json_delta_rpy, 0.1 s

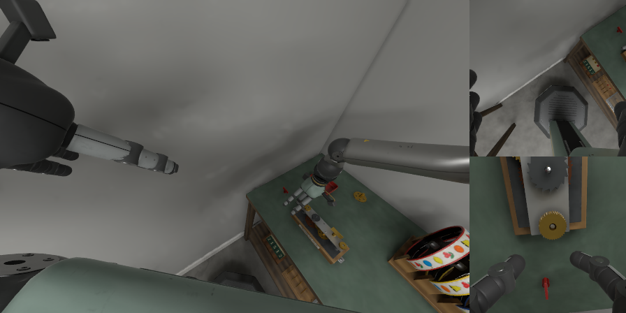R 506 -247 100, -3 4 -100, -62 78 5, 43, tips 0 -31 145, 23 102 129, 0 29 147, -23 101 131. L 243 194 594, 42 0 -91, 1 -100 0, 126, tips 0 76 145, 23 -74 147, 0 -74 147, -23 -74 147. Base. Camera 131 12 752, 66 10 -74, 15 -99 0

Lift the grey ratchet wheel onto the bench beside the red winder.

{"right": {"position": {"x": -13.7, "y": -9.9, "z": 7.8}, "rotation": {"roll": -0.5, "pitch": -0.2, "yaw": 0.4}}}
